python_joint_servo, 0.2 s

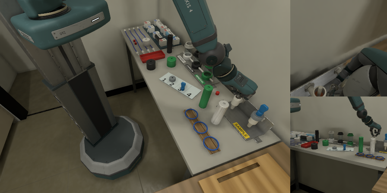R joints -24 71 77 -12 38, 687 309 135, 4 42 -91, 99 -10 0, 4, tips 15 33 124, 16 58 126, 7 44 66. Torso joints 865. Base. Camera 680 -213 576, -47 49 -73, 77 64 -7
arm.servo_j([-0.410, 1.246, 1.350, -0.218, 0.660])
arm.gripper.move(0.004)
arm.move_thumb(0.015, 0.033, 0.124)
arm.move_index(0.016, 0.058, 0.126)
arm.move_middle(0.007, 0.044, 0.066)
torso.move(0.865)
base.move(0.000, 0.000, 0.000)

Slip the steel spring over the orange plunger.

arm.servo_j([-0.416, 1.251, 1.338, -0.211, 0.665])
arm.gripper.move(0.000)
arm.move_thumb(0.016, 0.039, 0.122)
arm.move_index(0.017, 0.052, 0.124)
arm.move_middle(0.006, 0.044, 0.066)
